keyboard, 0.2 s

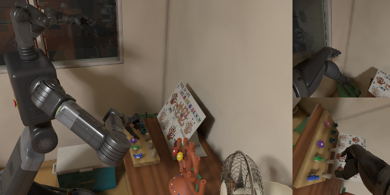R -31 827 1092, 58 81 -4, 15 -5 99, 35, tips 15 13 124, 15 81 125, 6 44 74, -10 40 66, -21 39 60. L -330 395 1535, 75 66 0, -28 31 -91, 96, tips 15 12 123, 21 -106 124, 4 -106 125, -13 -107 122, -28 -104 102. Base. Camera 971, 0 49 87, 100 -1 0

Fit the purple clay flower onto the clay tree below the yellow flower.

R> a17 f23 w37 k1 j6 L> w1
